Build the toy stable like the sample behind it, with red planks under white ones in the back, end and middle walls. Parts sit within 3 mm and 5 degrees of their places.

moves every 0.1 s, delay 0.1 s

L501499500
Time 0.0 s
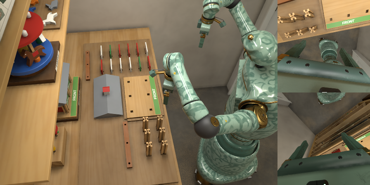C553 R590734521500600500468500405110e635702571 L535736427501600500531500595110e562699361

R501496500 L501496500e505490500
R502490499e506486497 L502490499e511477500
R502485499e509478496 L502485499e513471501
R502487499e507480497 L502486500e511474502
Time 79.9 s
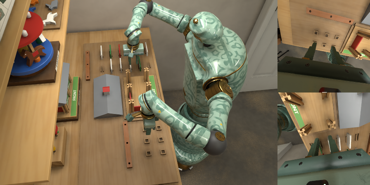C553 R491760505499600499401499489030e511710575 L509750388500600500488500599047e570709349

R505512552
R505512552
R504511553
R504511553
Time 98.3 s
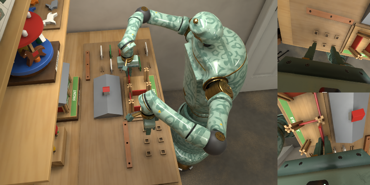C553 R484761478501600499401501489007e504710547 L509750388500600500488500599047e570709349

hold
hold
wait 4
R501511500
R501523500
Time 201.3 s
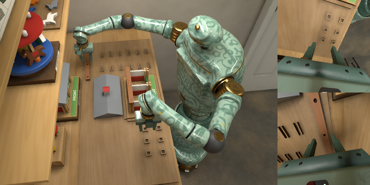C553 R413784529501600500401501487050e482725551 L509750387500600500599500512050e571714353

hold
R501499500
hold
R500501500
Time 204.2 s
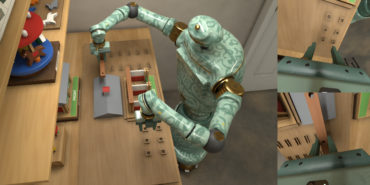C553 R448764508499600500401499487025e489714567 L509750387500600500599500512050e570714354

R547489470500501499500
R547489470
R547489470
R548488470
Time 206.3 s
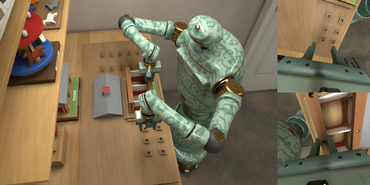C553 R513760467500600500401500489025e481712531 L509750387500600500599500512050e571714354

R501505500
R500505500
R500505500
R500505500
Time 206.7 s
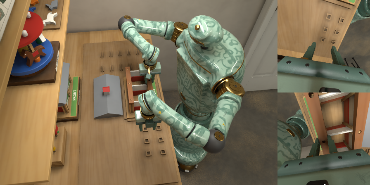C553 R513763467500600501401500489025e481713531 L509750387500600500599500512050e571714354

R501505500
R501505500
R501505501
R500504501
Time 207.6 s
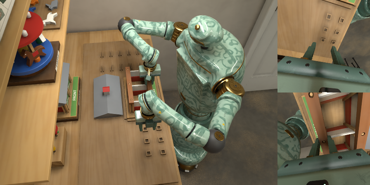C553 R513765467500600500401500489026e480715531 L509750387500600500599500512050e571714354

R500500500
R500500500
hold
hold
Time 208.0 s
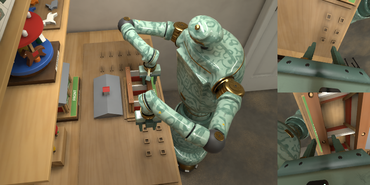C553 R513766467500600501401500489050e480715530 L509750387500600500599500512050e571714354

hold
R500488500500500500515
R497477500
R483474500
R467478499
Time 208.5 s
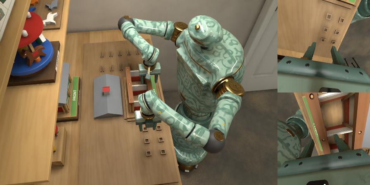C553 R512760467500600501401500489065e481710532 L509750387500600500599500512050e571714354

R455488499
R451497499
R451503499499499501500
R450505498
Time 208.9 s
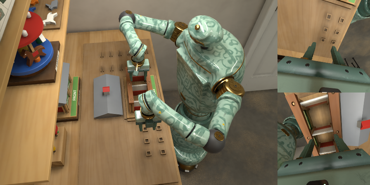C553 R493756466501600501401501489065e482708537 L509750387500600500599500512050e571714354

R450506498
R450506498
R451507499
R451509499
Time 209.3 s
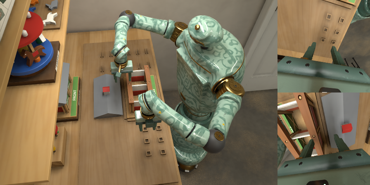C553 R471758465501600500401501488065e482709536 L509750387500600500599500512050e571714353

R454513498
R460517498
R473519499
R487518500
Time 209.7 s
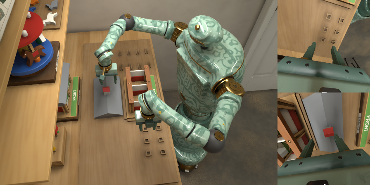C553 R453764465501600500401501488065e481712530 L509750387500600500599500512050e571714354

R496511500
hold
hold
hold
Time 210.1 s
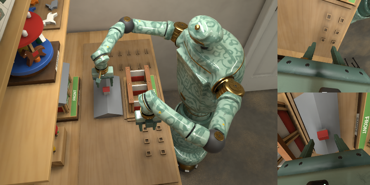C553 R451768465500600500401500488065e481714530 L509750387500600500599500512050e571714354

hold
R502510500
R503520500
R502525501
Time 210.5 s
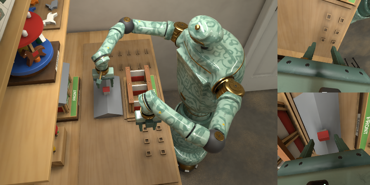C553 R452772465500600500401500488065e480716530 L509750387500600500599500512050e571714354

R500523501
R500520500
R501515500
R501508500
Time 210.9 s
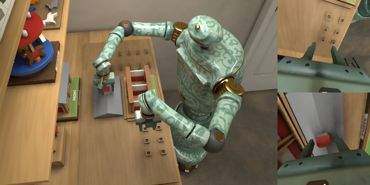C553 R452781465500600500401500488065e480721531 L509750387500600500599500512050e571714354

hold
hold
R501499500499500500464
hold
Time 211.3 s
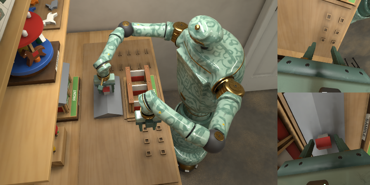C553 R452782465500600500401500488050e479721531 L509750387500600500599500512050e571714354

hold
hold
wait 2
R500485501
R500470501
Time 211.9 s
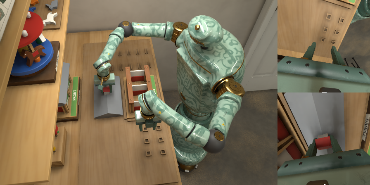C553 R452780465500600500401500488040e480720531 L508750387500600500599500512050e571714354

R501453500500500500500
R502444500
R504440500
R508443500
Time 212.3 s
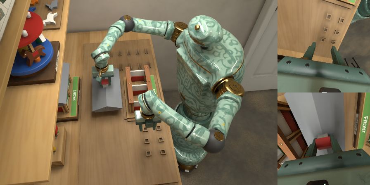C553 R452759465500600500401500488040e482708530 L509750387500600500599500512050e571714354

R520449500
R533456500
R544470501
R552484501
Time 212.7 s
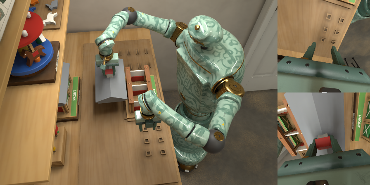C553 R464741465500600500401500488040e485698533 L509750387500600500599500512050e570714354

R556494501e500501510
R558498501
R557502501
R553505501500500499500
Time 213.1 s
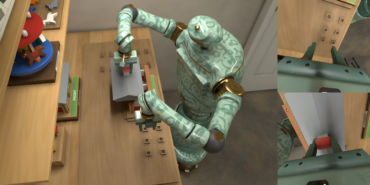C553 R488740465499600500401499489040e485698536 L509750387500600500599500512050e570714353

R539510501
R523513501
R511509500
R504502500
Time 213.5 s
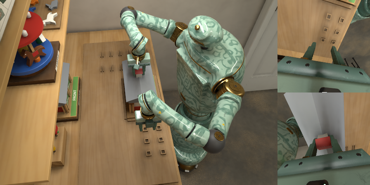C553 R499745466500600500401500489040e484701535 L508750387500600500599500512050e570714353

hold
hold
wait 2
R501499501
R501501501500501501500
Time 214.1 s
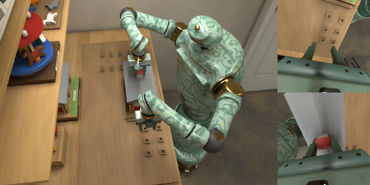C553 R499745465500600500401500489040e484702535 L509750387500600500599500512050e570714353

R501503501
R501504500
R501504500
R501504500
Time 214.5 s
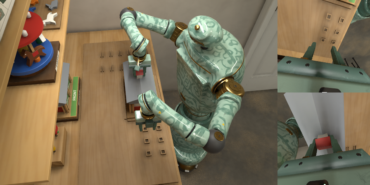C553 R499747466500600500401499489040e483703535 L509750387500600500599500512050e570714353

R501504501
R501504501
R500504500
R500503500
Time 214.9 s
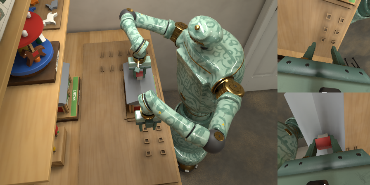C553 R499750466500600500401500490040e483704535 L509750387500600500599500512050e570714353

R501502500
hold
hold
hold
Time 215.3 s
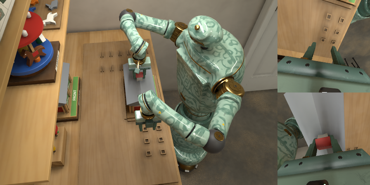C553 R499751466500600499401500489040e483705535 L509750387500600500599500512050e570714353

hold
R501500501500500500525
hold
hold
R500500500
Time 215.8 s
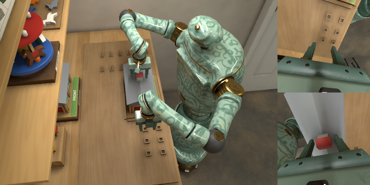C553 R499751466500600499401500490065e483705535 L509750387500600500599500512050e570714353

hold
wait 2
R501486501
R501472502
R501464507
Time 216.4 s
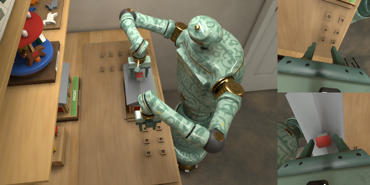C553 R499746466500600499401500490065e484702536 L509750387500600500599500512050e570714353

R499464515
R497469529
R496477542
R495487551
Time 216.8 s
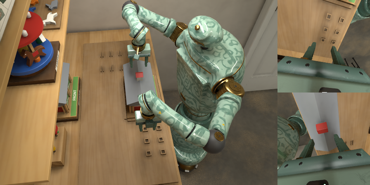C553 R498733477500600499401500490065e488695547 L509750387500600500599500512050e570714353

R494496555
R494500556
R494500557
R495500557
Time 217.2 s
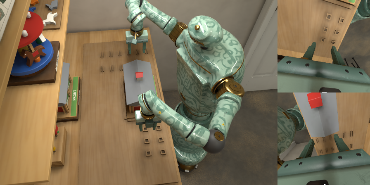C553 R495732500500600499401500489065e495699569 L509750387500600500599500512050e571714353

R495500557
R494500557
R494500554
R496500544
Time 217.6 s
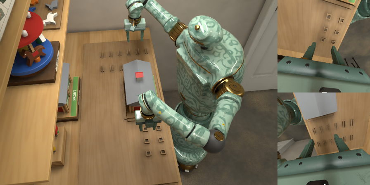C553 R493732524500600498401500489065e507707588 L509750387500600500599500512050e571714353

R498500530
R499500515
R499500505
hold
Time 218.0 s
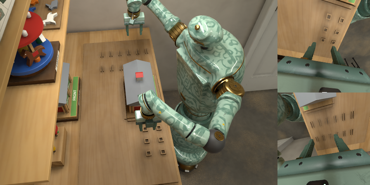C553 R492732532500600499401500489065e512710593 L509750387500600500599500512050e571714353

hold
hold
hold
hold
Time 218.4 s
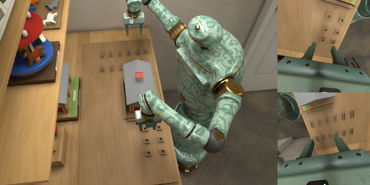C553 R492732532500600499401500489065e512710593 L509750387500600500599500512050e570714353

hold
hold
hold
hold
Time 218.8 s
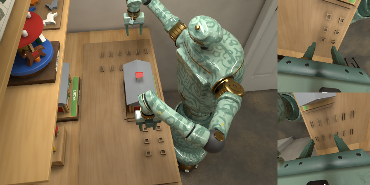C553 R492732532500600499401500489065e512710593 L509750387500600500599500512050e570714354

done
